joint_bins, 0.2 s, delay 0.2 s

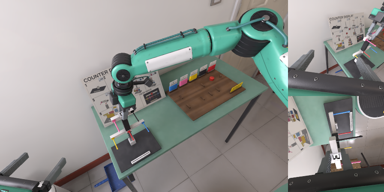R joints 114 3 -106 81 121 -68 157, 566 141 1042, -1 22 -97, -100 -7 -1, 25. L joints 7 46 38 132 -97 83 -12, 479 410 1100, 79 -46 -40, -53 -84 -9, 110. Torso joints 578. Base. Camera 196 164 1515, 64 -21 -74, -42 -90 -11

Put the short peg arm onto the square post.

128 128 128 128 128 128 128 0 128 128 128 128 128 128 128 255 128 128 128 128
